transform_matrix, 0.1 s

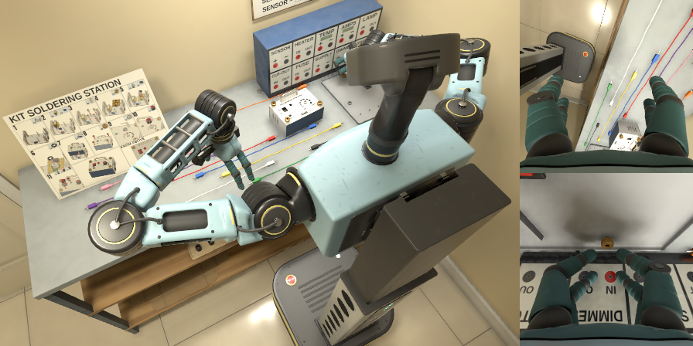R 639 -372 47, 56 2 -83, -4 100 0, 25, tips 18 -21 131, 19 21 131, -19 21 131, -19 -21 131. L 298 244 216, 0 0 -100, 94 35 1, 112, tips 19 66 131, 19 -66 131, -19 -66 131, -19 66 131. Base. Camera -211 353 963, 51 -20 -84, -43 -90 -5
right matrix: -0.827 -0.038 0.561 0.639 -0.034 0.999 0.017 -0.372 -0.561 -0.005 -0.828 0.047; gripper: 0.025; thumb: 0.018 -0.021 0.131; index: 0.019 0.021 0.131; middle: -0.019 0.021 0.131; ring: -0.019 -0.021 0.131
left matrix: -0.347 0.938 0.004 0.298 0.938 0.347 0.004 0.244 0.003 0.005 -1.000 0.216; gripper: 0.112; thumb: 0.019 0.066 0.131; index: 0.019 -0.066 0.131; middle: -0.019 -0.066 0.131; ring: -0.019 0.066 0.131
base: 0.000 0.000 0.000

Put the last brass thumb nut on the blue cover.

right matrix: -0.827 -0.038 0.560 0.639 -0.029 0.999 0.025 -0.370 -0.561 0.004 -0.828 0.032; ring: -0.019 -0.022 0.131
left matrix: -0.347 0.938 0.004 0.298 0.938 0.347 0.003 0.244 0.001 0.005 -1.000 0.216
